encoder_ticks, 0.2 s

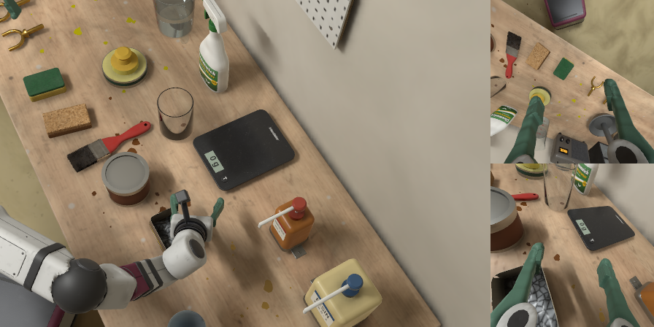R joints -57 87 87 29 33 -136, 299 -592 80, 80 15 -58, 19 -98 2, 90. L joints 110 1 9 -156 111 -154, 522 -51 307, 0 0 -100, 0 100 0, 100. Torso joints 780. Camera -233 -761 1293, 48 7 -87, 26 -96 7
1403,3036,3036,2375,2420,506,90,3300,2056,2149,272,3315,294,100,780

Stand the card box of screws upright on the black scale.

1361,3064,2947,2231,2581,550,100,3311,2057,2119,272,3297,286,100,780
